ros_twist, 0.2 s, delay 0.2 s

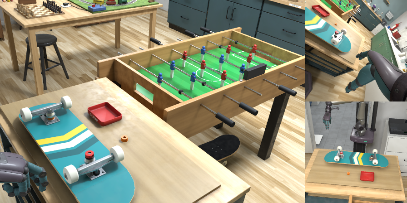R 244 -325 250, 0 0 -100, 100 0 0, 96, tips 15 -12 123, 23 106 124, 6 106 125, -10 40 67, -21 39 61. Camera 196 -854 774, 51 69 -52, 82 -57 6

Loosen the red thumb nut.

twist: {linear: {x: 0.082, y: 0.046, z: -0.061}, angular: {x: 0.13, y: 0.31, z: -0.29}}
gripper: {position: 0.096}
thumb: {thumb_x: 0.000, thumb_y: 0.000, thumb_z: 0.000}
index: {index_x: 0.000, index_y: 0.000, index_z: 0.000}
middle: {middle_x: 0.000, middle_y: 0.000, middle_z: 0.000}
ring: {ring_x: 0.000, ring_y: 0.000, ring_z: 0.000}
little: {little_x: 0.000, little_y: 0.000, little_z: 0.000}
